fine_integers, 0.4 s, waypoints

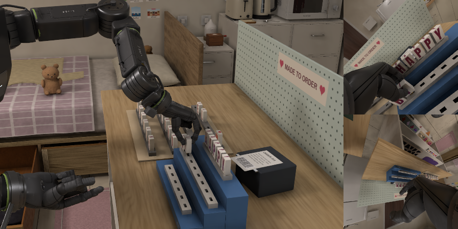R 453 -297 225, 94 22 25, 2 71 -71, 29, tips 12 11 104, 12 68 105, 5 37 62, -9 34 56, -18 33 50. L 587 126 117, 15 5 -99, -94 -30 -16, 10, tips 13 -29 104, 20 -51 105, 5 -51 104, -8 -36 47, -18 -35 43. Base. Camera 650 -930 627, -9 92 -38, 99 10 1
45341,-29717,22502,-6715,11507,-4994,2888,1231,1081,10431,1247,6775,10541,528,3682,6236,-851,3386,5553,-1835,3284,5015,58687,12598,11665,-24317,17744,-1395,993,1266,-2851,10430,1960,-5097,10486,513,-5111,10445,-847,-3553,4675,-1836,-3514,4286,0,0,0

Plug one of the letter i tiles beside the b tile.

45313,-29723,22514,-6714,11507,-4994,2913,1236,1078,10432,1250,6793,10542,530,3687,6172,-856,3403,5506,-1816,3280,5018,58665,12566,10994,-24316,17747,-1395,0,1355,-4016,10037,1913,-4599,10304,491,-4677,10266,-869,-3528,4690,-1801,-3516,4278,-8,12,0
